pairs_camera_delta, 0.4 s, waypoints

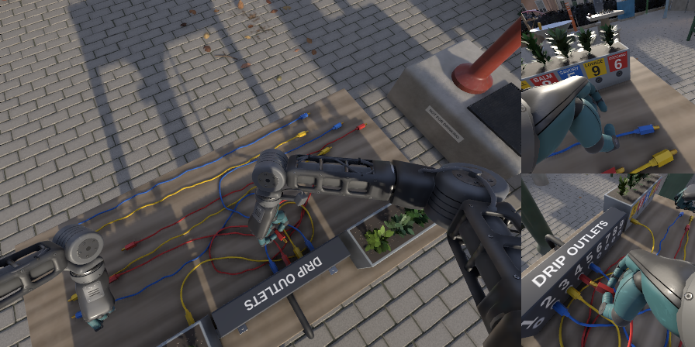R 48 161 685, 45 43 78, -68 73 -1, 3, tips 18 35 106, 19 60 108, 7 45 62, -10 43 56. L -421 345 648, -34 55 77, -48 -80 36, 14, tips 17 -26 106, 17 -68 108, 6 -43 74, -10 -40 66. Base. Camera 793, 0 -40 -92

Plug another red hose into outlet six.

R: position x=-41 y=+33 z=+14 rotation rx=+1.3 ry=+4.3 rz=+7.1 grip=-3 thumb thumb_x=+0 thumb_y=+7 thumb_z=-4 index index_x=+1 index_y=-9 index_z=-5 middle middle_x=+0 middle_y=+0 middle_z=+0 ring ring_x=+0 ring_y=+0 ring_z=+0 | L: position x=-19 y=+5 z=+13 rotation rx=-0.2 ry=+3.1 rz=+8.0 grip=+1 thumb thumb_x=+0 thumb_y=+0 thumb_z=+1 index index_x=+0 index_y=+0 index_z=-1 middle middle_x=+0 middle_y=+0 middle_z=+0 ring ring_x=+0 ring_y=+0 ring_z=+0 | base forward=+0 left=+0 turn_left=+0.0
